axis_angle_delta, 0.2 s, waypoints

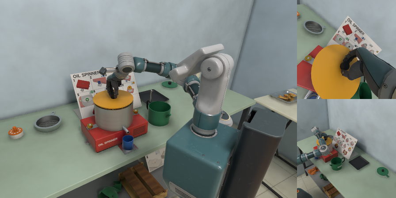R 580 -134 1025, 0 -2 -100, 96 -30 1, 25, tips 15 27 124, 24 66 126, 7 66 125, -10 43 56, -22 42 51. Base. Camera -97 503 1488, 52 -72 -46, -79 -60 6

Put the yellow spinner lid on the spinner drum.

position: 0.0 0.1 -0.5; gripper: 1.0; thumb: 0.2 1.6 -0.4; index: -0.1 -0.8 -0.2; middle: 0.0 -0.8 -0.3; ring: 0.0 -0.1 0.0; little: 0.0 0.0 0.0
base: 0.0 0.0 0.0
